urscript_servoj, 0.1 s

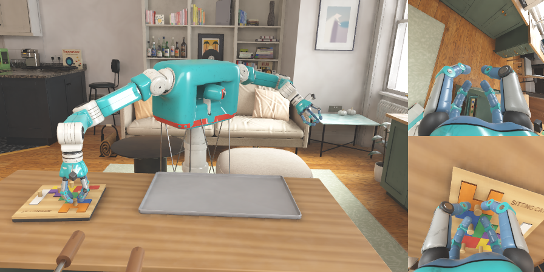R joints -16 67 30 74 66 -92 128, 246 -763 53, 0 -2 -100, -93 -35 1, 28, tips 0 -21 123, 21 0 123, 0 21 123, -21 0 123. L joints 27 78 -32 133 -151 74 84, 497 371 178, 75 16 -65, 60 27 76, 30, tips 0 22 123, 22 0 123, 0 -21 123, -21 0 123. Torso joints 413. Base. Camera 1205 -1142 533, -68 68 -27, 71 71 2
servoj([-0.2758, 1.1701, 0.5177, 1.2870, 1.1452, -1.6095, 2.2387]) # right
rq_move(197) # right
set_thumb([0.000, -0.021, 0.123]) # right
set_index([0.021, 0.000, 0.123]) # right
set_middle([0.000, 0.021, 0.123]) # right
set_ring([-0.021, 0.000, 0.123]) # right
servoj([0.4747, 1.3528, -0.5649, 2.3234, -2.6376, 1.2886, 1.4648]) # left
rq_move(195) # left
set_thumb([0.000, 0.022, 0.123]) # left
set_index([0.022, 0.000, 0.123]) # left
set_middle([0.000, -0.021, 0.123]) # left
set_ring([-0.021, 0.000, 0.123]) # left
set_torso([0.413])
set_base([0.000, 0.000, 0.0000])

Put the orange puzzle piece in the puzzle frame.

servoj([-0.3231, 1.2280, 0.6063, 1.3413, 1.1880, -1.6884, 2.2691]) # right
rq_move(196) # right
set_thumb([0.000, -0.022, 0.123]) # right
set_index([0.022, 0.000, 0.123]) # right
servoj([0.4751, 1.3532, -0.5645, 2.3245, -2.6364, 1.2891, 1.4644]) # left
set_base([0.000, 0.000, -0.0004])
